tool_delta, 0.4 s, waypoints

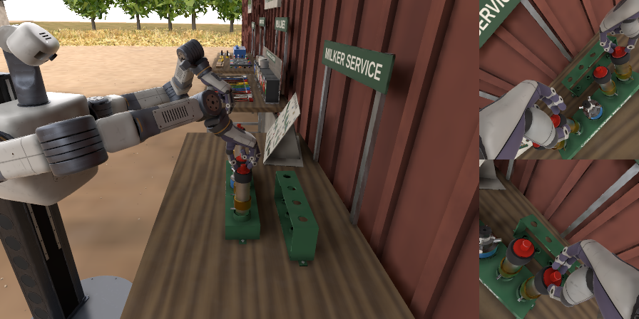R 13 395 795, 3 100 3, 96 -4 29, 26, tips 15 26 124, 24 67 125, 6 67 125, -10 41 63, -22 40 58. L -65 304 1025, 0 100 0, -97 0 23, 25, tips 15 -26 124, 24 -66 125, 7 -67 125, -10 -40 66, -21 -39 60. Base. Camera 641, 1 43 90, 100 -1 0

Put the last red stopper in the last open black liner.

R500500486t500500500i500500500m500501500r500499502l500500502 L500500500500500500499t500500500i500500500m500500500r500500500l500500500
